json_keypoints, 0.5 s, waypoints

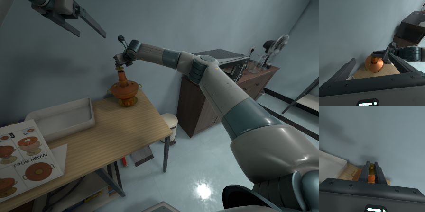R 935 -16 340, 78 37 -50, 43 -90 0, 18. L 804 74 539, 67 -41 -62, -53 -85 0, 128. Base. Camera 137 -28 615, 71 -25 -66, -33 -94 0
{"right": {"points": [841.5, -60.2, 400.8, 927.1, 1.5, 340.5, 943.5, -33.2, 340.5]}, "left": {"points": [724.2, 123.6, 613.5, 765.3, 11.2, 539.0, 843.1, 137.1, 538.9]}, "base": [0.0, 0.0, 0.000]}

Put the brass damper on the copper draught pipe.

{"right": {"points": [855.1, -60.1, 392.3, 946.8, -10.3, 332.3, 954.7, -28.7, 332.4]}, "left": {"points": [724.1, 123.9, 613.1, 765.2, 11.5, 538.7, 843.1, 137.4, 538.8]}, "base": [0.0, -0.1, -0.001]}
